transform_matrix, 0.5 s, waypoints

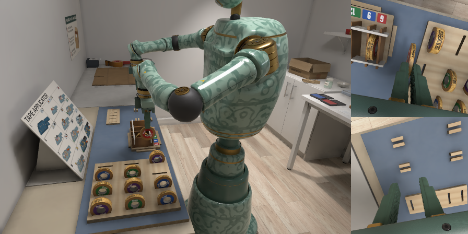R 430 -364 175, -1 -1 -100, -4 100 -1, 30. L 404 105 169, -1 1 -100, -5 100 1, 5. Base. Camera 448 947 602, -17 -89 -43, -99 17 4
right matrix: -0.999 -0.039 -0.010 0.430 -0.039 0.999 -0.008 -0.364 0.011 -0.008 -1.000 0.175; gripper: 0.030
left matrix: -0.999 -0.053 -0.012 0.404 -0.054 0.999 0.009 0.105 0.011 0.009 -1.000 0.169; gripper: 0.005
base: 0.000 0.000 0.000

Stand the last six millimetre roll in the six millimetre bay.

right matrix: -0.999 -0.039 -0.010 0.430 -0.039 0.999 -0.007 -0.364 0.010 -0.007 -1.000 0.176
left matrix: -0.999 -0.053 0.000 0.422 -0.053 0.999 0.005 0.038 -0.001 0.005 -1.000 0.165; gripper: 0.006
